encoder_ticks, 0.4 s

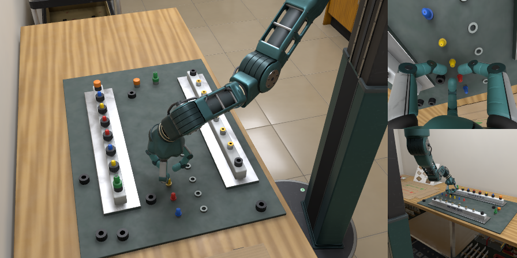R joints -43 42 54 -40 -90 -100, 514 311 921, 0 0 -100, -77 64 0, 25, tips 0 -20 136, 18 10 136, -18 10 136. Torso joints 751. Base. Camera 468 1140 1804, -2 -75 -66, -100 3 0
1558,2531,2663,1598,1019,912,25,0,-20,136,18,10,136,-18,10,136,751,0,0,2048

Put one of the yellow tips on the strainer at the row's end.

1556,2537,2649,1599,1026,920,25,0,-20,136,18,10,136,-18,10,136,751,0,0,2048
